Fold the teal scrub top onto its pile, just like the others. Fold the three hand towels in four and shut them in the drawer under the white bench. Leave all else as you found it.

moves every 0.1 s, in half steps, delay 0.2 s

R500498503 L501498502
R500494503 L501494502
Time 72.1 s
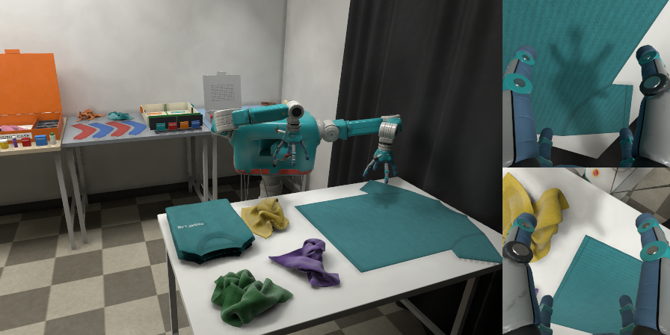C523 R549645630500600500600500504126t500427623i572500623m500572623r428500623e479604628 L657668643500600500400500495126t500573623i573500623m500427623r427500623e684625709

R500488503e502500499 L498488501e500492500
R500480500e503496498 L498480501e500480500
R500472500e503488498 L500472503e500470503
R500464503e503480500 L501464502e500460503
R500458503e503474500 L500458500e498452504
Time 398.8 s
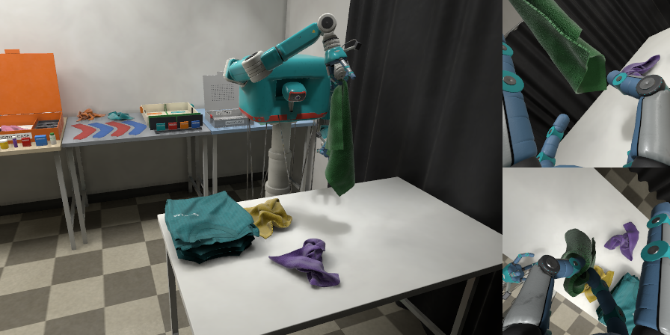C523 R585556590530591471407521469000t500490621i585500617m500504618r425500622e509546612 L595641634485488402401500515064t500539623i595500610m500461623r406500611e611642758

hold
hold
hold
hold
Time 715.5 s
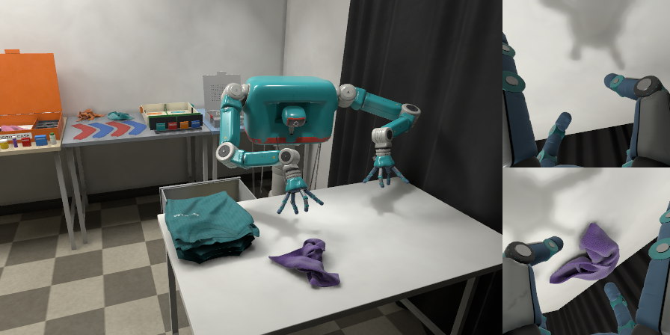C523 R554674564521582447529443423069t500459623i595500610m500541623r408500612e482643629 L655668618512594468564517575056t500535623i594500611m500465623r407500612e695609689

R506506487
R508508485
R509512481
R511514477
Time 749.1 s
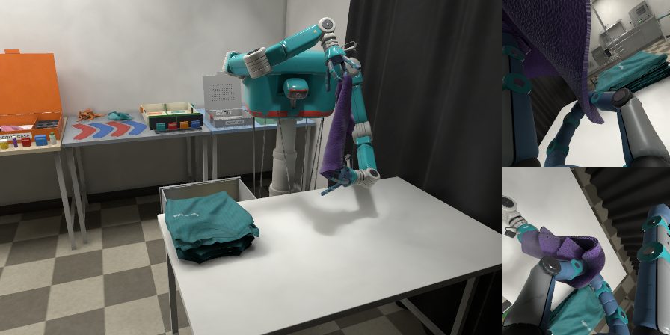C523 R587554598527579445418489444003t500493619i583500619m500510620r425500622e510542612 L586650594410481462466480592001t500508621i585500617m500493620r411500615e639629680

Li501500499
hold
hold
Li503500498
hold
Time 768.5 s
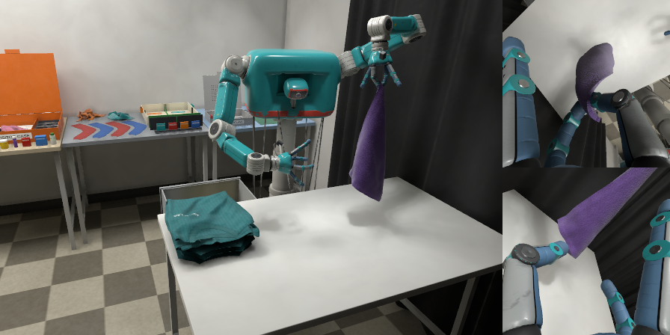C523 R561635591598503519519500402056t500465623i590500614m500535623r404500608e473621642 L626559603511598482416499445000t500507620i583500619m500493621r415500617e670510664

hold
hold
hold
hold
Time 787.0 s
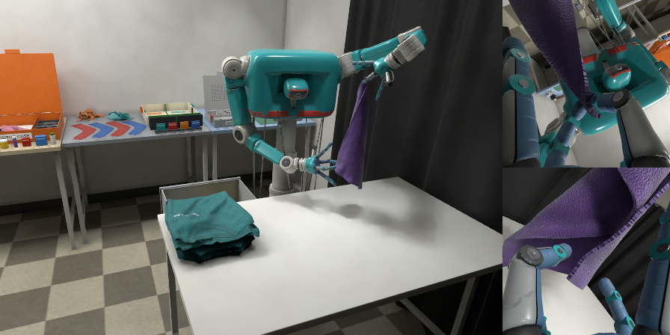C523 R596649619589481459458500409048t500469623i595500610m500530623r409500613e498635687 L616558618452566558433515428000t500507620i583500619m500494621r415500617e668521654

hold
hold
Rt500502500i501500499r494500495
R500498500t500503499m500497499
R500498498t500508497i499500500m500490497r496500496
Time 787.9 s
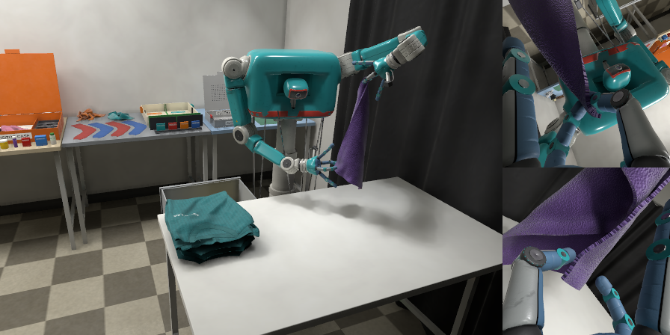C523 R597649618589481458458500409037t500475623i593500611m500525622r405500609e498635686 L616558618452566558433515428000t500507620i583500619m500494621r415500617e668521654

Rt500509497i501500499m500488496r503500502
Rt500502500i503500497m500497500r499500500
Rt500509497i502500498m500489496r501500501
Rt500499501i503500497m500502502r498500499
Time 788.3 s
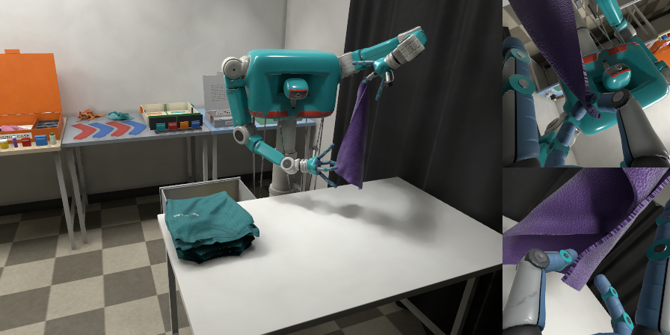C523 R597649618589481458458500409024t500481622i593500612m500519621r406500610e498635685 L616558618452566558433515428000t500507620i583500619m500494621r415500617e668521654

Rt500504498i503500498m500494498r501500501
Rt500499502i504500497m500502503r499500499
Rt500504499i503500497m500494498r501500501
Rt500511495i499500501m500484492r504500503
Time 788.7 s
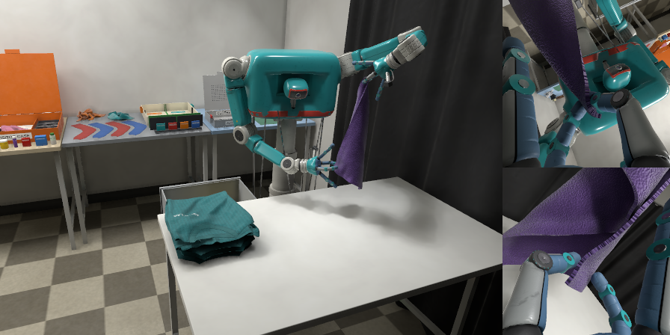C523 R597649618589481458458500409019t500483621i594500610m500516621r405500609e498635685 L616558618452566558433515428000t500507620i583500619m500494621r415500617e668521654

Rt500501500i501500499m500498500r499500500
Rt500506497i501500499m500490495r502500502
Rt500511494i498500501m500484490r505500504
Rt500515491i495500504m500481486r505500504
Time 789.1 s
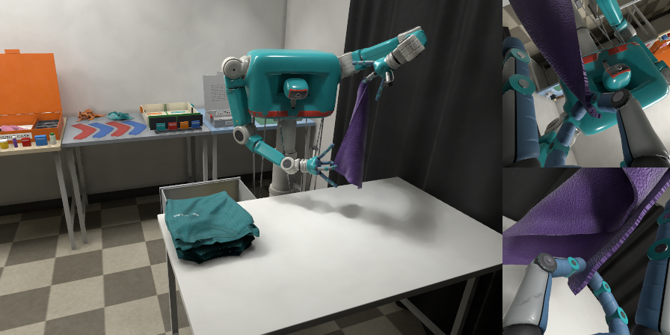C523 R597649618589481458458500409007t500488620i594500611m500509619r406500610e498635685 L616558618452566558433515428000t500507620i583500619m500494621r415500617e668521654

Rt500513492i495500504m500482487r505500504
Rt500515491i496500503m500480485r505500504
Rm500479484r506500504
Rt500515490i498500502
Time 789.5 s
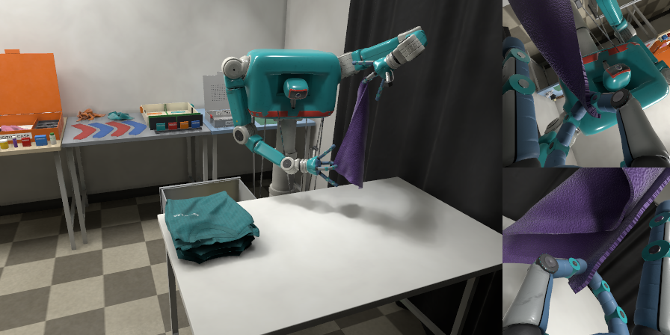C523 R597649618589481458458500409001t500492619i587500616m500506618r411500615e498635685 L616558618452566558433515428000t500507620i583500619m500494621r415500617e668521654

Rm500478483
Rt500516489r504500502
Rr504500502
Rm500477483r505500502
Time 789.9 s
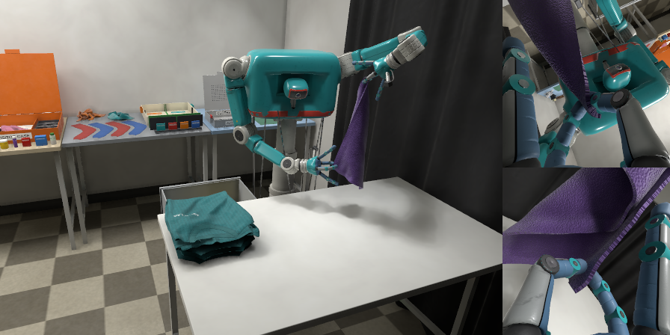C523 R597649618589481458458500409001t500492619i584500618m500506618r418500619e498635685 L616558618452566558433515428000t500507620i583500619m500494621r415500617e668521654

Ri501500499r504500502
Rr504500502
Rm500477482r504500502
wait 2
R498494500500496500500 L502498502498502500500
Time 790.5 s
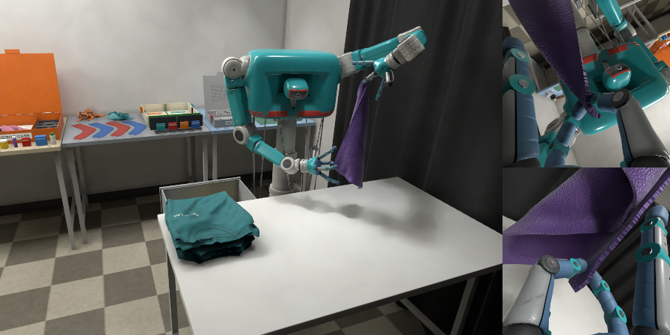C523 R597649618589481458458500409001t500492620i581500620m500506619r424500621e498635685 L616558618452566558433515428000t500507620i583500619m500494621r415500617e668521654

R494492497500490500500 L506498503496506501500
R489492494500484502500 L512500504496510501500
R487490492500480502500 L516502504493514503500
R485488490502476502500 L517502507492516503500
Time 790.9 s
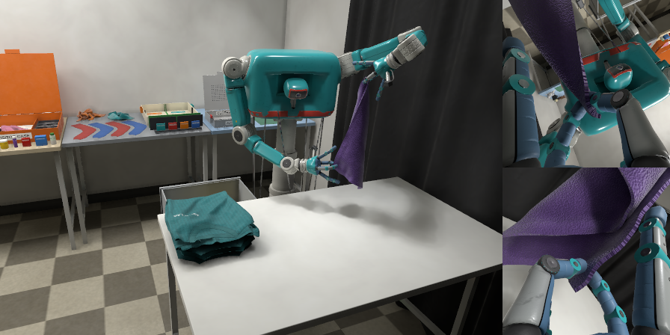C523 R596648617592481464464500407001t500492620i581500620m500506619r425500622e495636681 L617558618454567559430513430000t500507620i583500619m500494621r415500617e669521654

R483486491502472502500 L517502507492518503500
R481486491500470502500 L519502507491520505500
R481486489500470502500 L519502507491520505500
R484486487499472504500e482482443 L519504507491518505500
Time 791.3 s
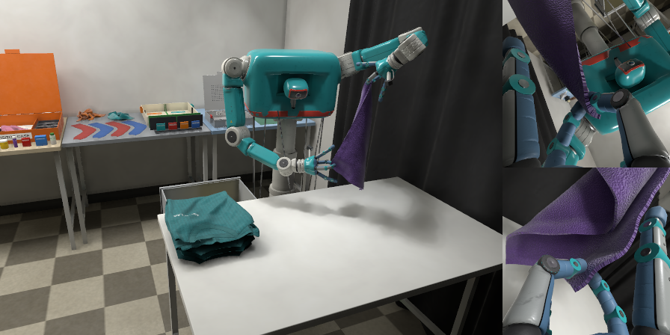C523 R593646615597483480480500402001t500492620i581500620m500506619r425500622e486634667 L621559619459569560422508438000t500507620i583500619m500494621r415500617e670522654

R485484490499472504500t500517488 L517504507489518504500
R485486492499472506500 L517504509490518502500
R483486491499472506500 L517506511492518503500
R483486491499472508500 L515506508492520503500
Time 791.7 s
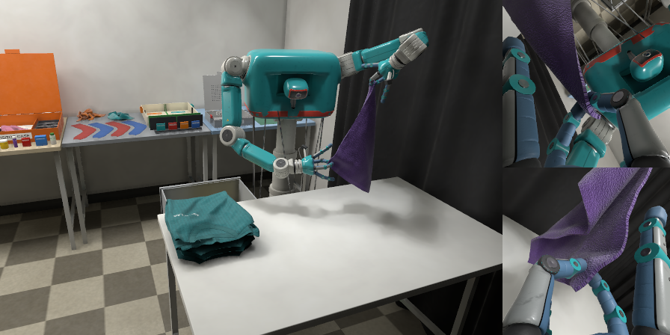C523 R589644613599486501501500400001t500492620i581500620m500506619r425500622e483629655 L625560620465572560414501449000t500507620i583500619m500494621r415500617e671522655

R487484492501472510500 L515506508491520505500
R487484492499472510500 L515506508491518505500
R485484492499472510500 L515508508492518503500
R487484492499472510500 L515508508492518503500
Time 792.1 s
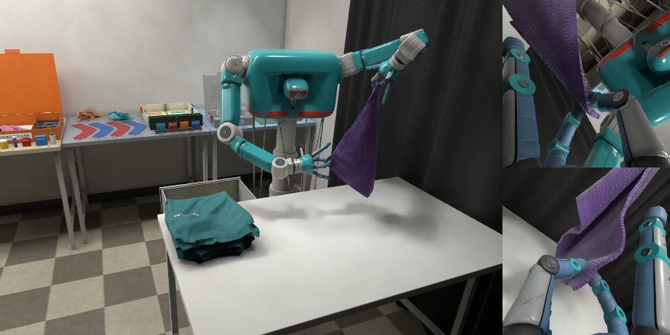C523 R586641611597492522522501402001t500491620i581500620m500505618r425500622e482623643 L629562622472575560408496462000t500507620i583500619m500494620r415500617e673523656

R489484492499472510500 L513508508491518505500
R489484494499472510500 L515508508491518505500e508498511
R486484496498474512500 L515510508490518502500
R486484496496480516500 L513510510490518502500
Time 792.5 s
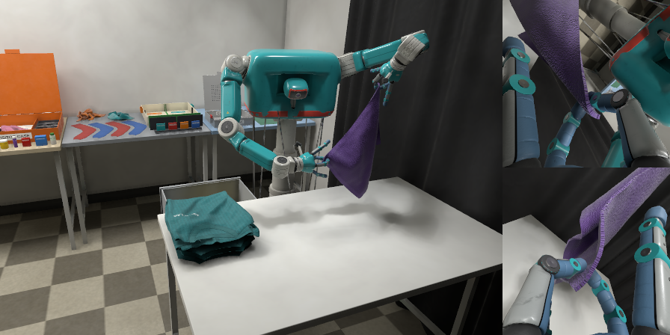C523 R583638610590500544544502410000t500491620i581500620m500505618r425500622e485615633 L632565623478578558403491477000t500507620i583500619m500494620r415500617e674524658

R484484496495488521500 L513512510491518505500
R484482496492494525500 L515512510491520505500
R486482498492498527500e466462469 L513512510489520504500
R486482500492498527500 L512514512489520504500
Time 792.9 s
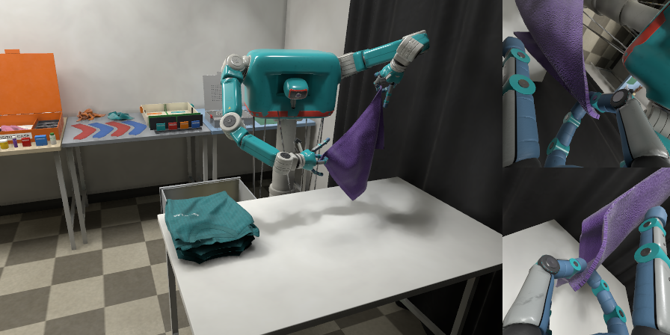C523 R580636609584512552552506415000t500491620i581500620m500505618r425500622e483608627 L635568624483582555401487489000t500507620i583500619m500494620r415500617e676524660

R486482498492496527500 L512514514491520505500
R486484498492496529500 L512516514491518505500
R488484498492498527500 L512516514489518504500
R486484500490498527500 L512518514490520502500
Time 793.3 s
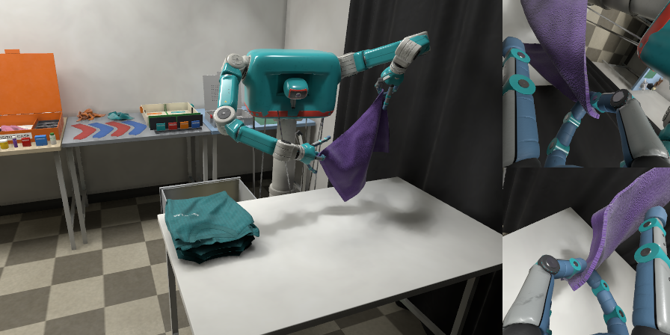C523 R577633608579532553552511415000t500491620i581500620m500505618r425500622e478599620 L638572626489585551401484505000t500507620i583500619m500494620r415500617e679525663

R486482502488498527500 L510518514490522502500
R486482502486500526500 L510520516489522504500
R486484502486502524500 L512520516489522506500
R486484502486502524500 L512522516489522504500
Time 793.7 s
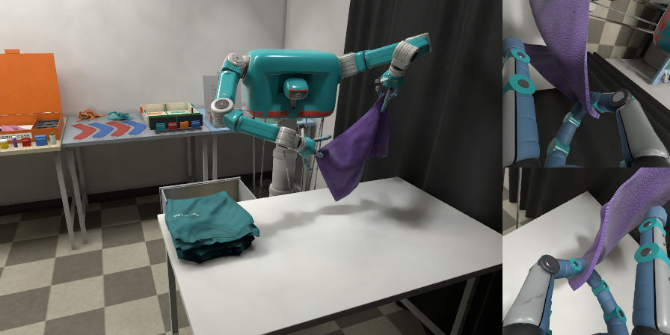C523 R574630607570552550550515415000t500491620i581500620m500505618r425500622e475589615 L641576629494589546404482521000t500506620i583500619m500494620r415500617e682527666

R485484504486502526500 L510524518489522504500
R485484504484502526500e499440480 L509526520489522504500
R485484506484502524500e501440482 L509528520489522504500
R485484508484502524500 L509528520489522506500
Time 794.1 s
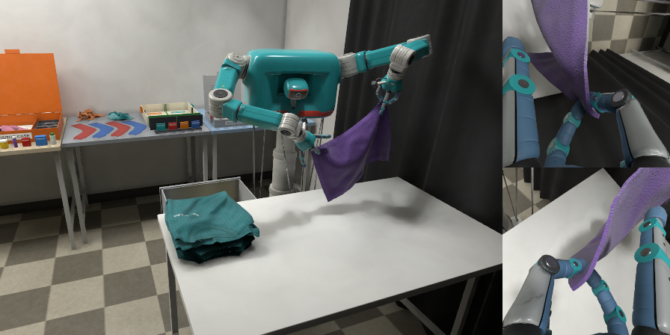C523 R570628607557571541545515412000t500491620i581500620m500505618r425500622e474578611 L643583632498592539410481540000t500506620i583500619m500494620r415500617e686529671

R485484506484504524500 L509528520489524506500
R485484508484504524500 L509532522487524506500
R486484510485502522500 L507534523487524506500
R484484510483502522500 L507538523487526506500
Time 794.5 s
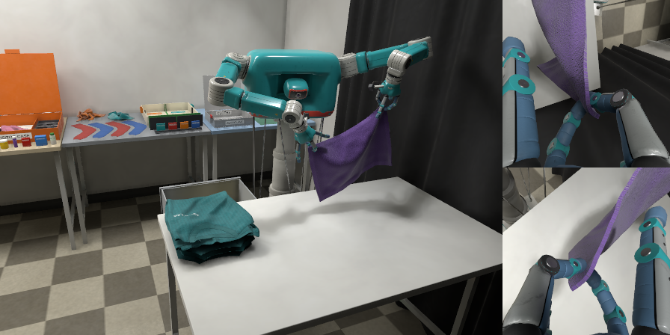C523 R567626608546583532541512410000t500491620i581500620m500505618r425500622e475566608 L645589635500595532418482555000t500506620i583500619m500494620r415500617e689531677

R484486510482502524500 L507538523487526504500
R484486510482502524500 L506538525487526504500
R488484512485502522500 L504540525487526506500e511504532
R488484514487502522500 L505542523487526506500
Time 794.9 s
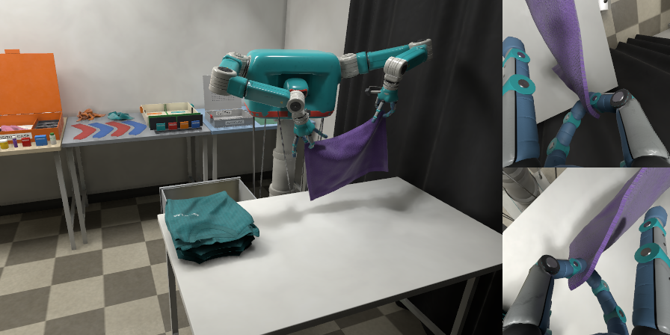C523 R563623610530594519538507408000t500491620i581500620m500505618r425500622e478556607 L647599640502598521433486573000t500506620i583500619m500494620r415500617e692534683

R488484514487500522500 L503542523487526506500
R488486512487500522500 L502542525487524506500
R490486513487500520500 L502542525487524506500
R492486515489500519500 L501538522489524504500
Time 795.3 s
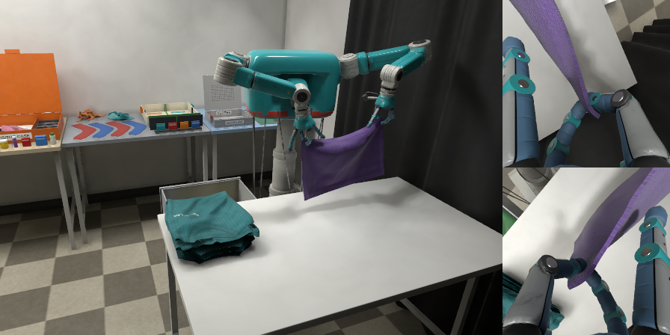C523 R561620612514599509536503407000t500491620i581500620m500505618r425500622e484548607 L648609645501599511448491585000t500506620i583500619m500494620r415500617e695535690

R492488513489500517500e530470504 L499532520489520504500
R493490509492500513500 L500524514492514503500
R497492508495500509500 L499518510493510503500
L499508506498506502500
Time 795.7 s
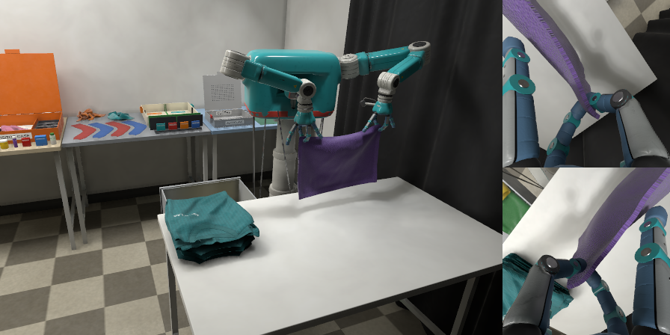C523 R559618614503600502536500407000t500491620i581500620m500505618r425500622e489542608 L648616648499600504461495592000t500506620i583500619m500494620r415500617e696537694

hold
hold
hold
hold
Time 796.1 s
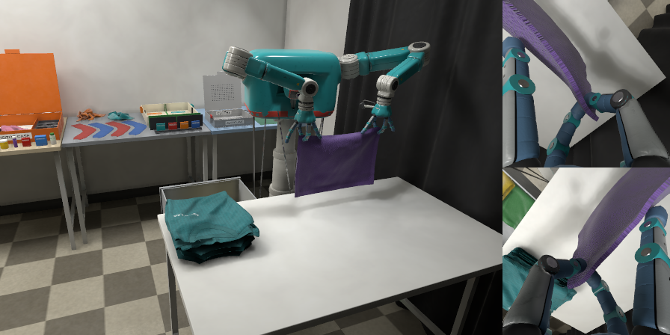C523 R559618614500600500536500407000t500491620i581500620m500505618r425500622e490541608 L648618649498600503464497593000t500506620i583500619m500494620r415500617e696538695

hold
L500498500
hold
hold
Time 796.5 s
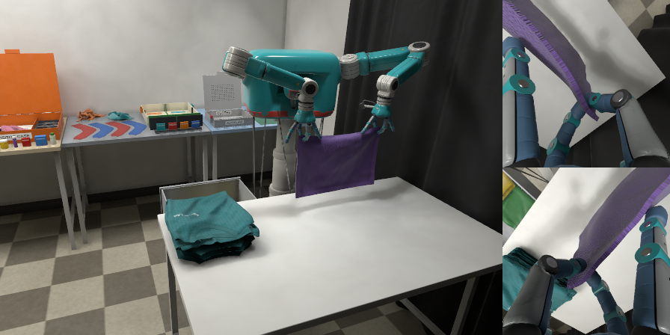C523 R559618614500600500536500407000t500491620i581500620m500505618r425500622e490541608 L648618649498600503464497593000t500506620i583500619m500494620r415500617e696538695

hold
E506505
E526523
E554549
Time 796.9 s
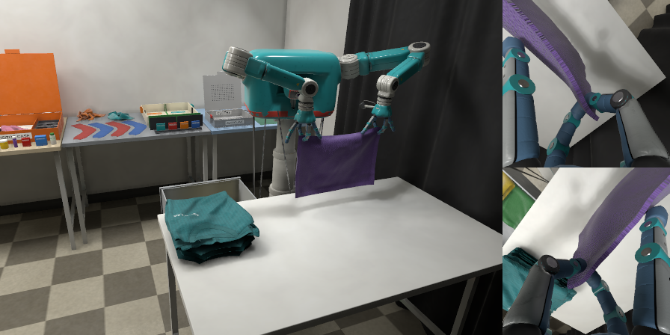C523 R559618614501600500536500407000t500491620i581500620m500505618r425500622e490542608 L648618649498600503464497593000t500506620i583500619m500494620r415500617e696538695

E576569
E579572
E559554
hold
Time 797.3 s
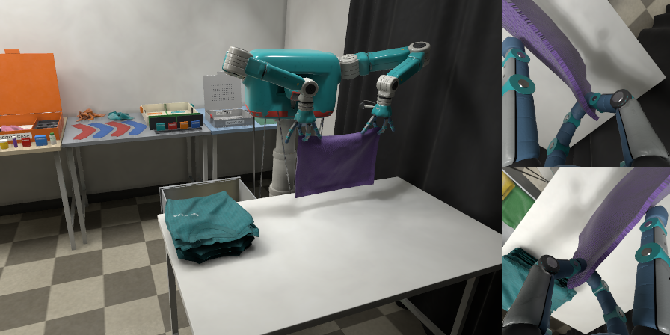C523 R559618614501600500536500407000t500491620i581500620m500505618r425500622e490542608 L648618649498600503464497593000t500506620i583500619m500494620r415500617e696538695

hold
hold
hold
hold
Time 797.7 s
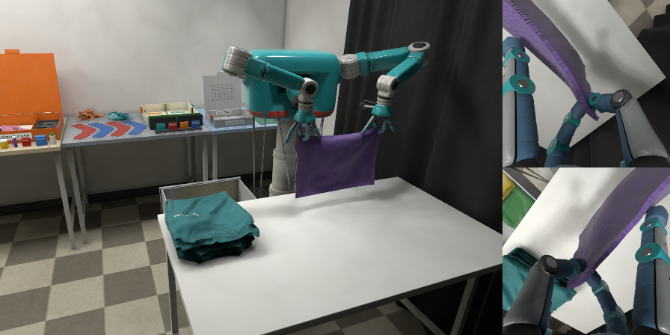C523 R559618614501600500536500407000t500491620i581500620m500505618r425500622e490542608 L648618649498600503464497593000t500506620i583500619m500494620r415500617e696538695

hold
R498502503 L501502503
R497506505 L499508506
R496514507502500501500 L498514508
R496520507 L498520508
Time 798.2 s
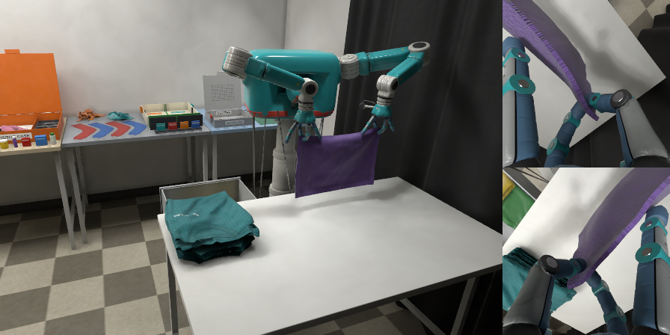C523 R558619615501600500536500407000t500491620i582500620m500505618r425500622e490542608 L648619649498600503464497593000t500506620i583500619m500494620r415500617e696538695

R496526507503500502500 L499526509502500501500
R496530507503500502500 L500530507
R498532503503500502500 L500532504
R497530501 L500532504
